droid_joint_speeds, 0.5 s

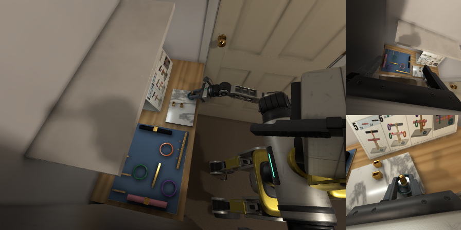R joints -43 28 38 124 -140 41 4, 333 -481 46, 79 -19 -58, -24 -97 0, 29. L joints 152 26 -68 75 -73 108 57, 317 91 681, 69 -27 -67, -21 -96 16, 110. Torso joints 420. Base. Camera 413 122 887, 3 -47 -88, -100 -5 -1

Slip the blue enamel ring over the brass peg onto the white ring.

[-0.11, 0.12, 0.23, 0.32, 0.16, 0.25, 0.13, 0.73, 0.00, 0.00, 0.00, -0.01, 0.00, 0.00, 0.00, 0.00, -0.001, 0.000, 0.000, 0.000]
